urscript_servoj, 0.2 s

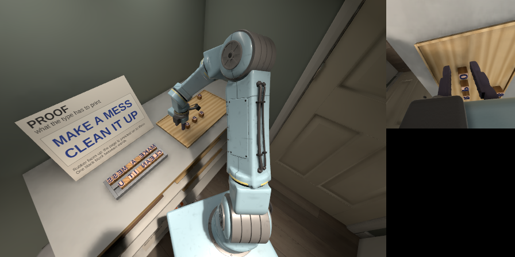R joints 19 34 34 113 -41 48 -101, 515 50 73, -1 1 -100, 86 50 -1, 34. Torso joints 461. Head -18 49. Camera 14 160 645, 63 -21 -75, -31 -95 0
servoj([0.3367, 0.6011, 0.5966, 1.9804, -0.7092, 0.8339, -1.7548])
rq_move(135)
set_torso([0.461])
set_head([-0.3195, 0.8511])

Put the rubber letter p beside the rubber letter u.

servoj([0.4166, 0.6553, 0.5814, 1.8732, -0.7311, 0.8960, -1.8964])
rq_move(137)
